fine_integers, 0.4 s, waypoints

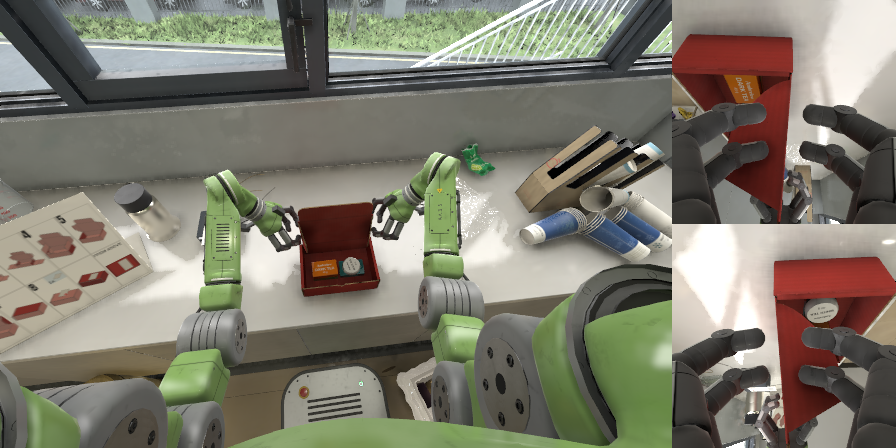R 517 -180 150, 0 53 -85, -100 1 1, 28, tips 18 -22 131, 18 22 130, -18 20 130, -18 -22 130. L 520 58 149, -1 -53 -85, 100 -1 0, 28, tips 18 22 130, 18 -22 131, -18 -21 130, -18 22 131. Base. Head -7 56. Camera 104 -10 812, 55 -7 -83, -13 -99 0
51701,-17971,15029,-18966,19218,5439,2803,1834,-2208,13087,1842,2195,13026,-1842,2024,12974,-1842,-2189,13043,52024,5836,14903,19194,18993,-5481,2786,1845,2196,13050,1842,-2189,13057,-1842,-2100,12993,-1842,2188,13094,0,0,0,-1258,9793

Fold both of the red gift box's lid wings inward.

52093,-15028,14967,-18747,18980,5705,2807,1835,-2200,13087,1842,2166,13003,-1842,2274,13109,-1842,-2231,13034,52364,2976,14966,18957,18722,-5793,2771,1846,2191,13050,1842,-2199,13050,-1842,-2237,13094,-1842,2195,13086,1,2,0,-1264,9793
